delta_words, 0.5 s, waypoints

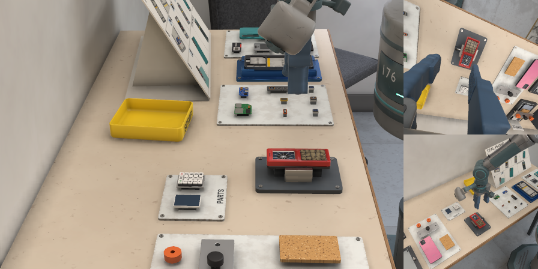R 144 473 1026, 0 100 -8, -1 -8 -100, 58. Camera 652, -2 48 88, 100 3 0

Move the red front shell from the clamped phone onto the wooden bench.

R right 3 near 31 tipnear 1 cw 3
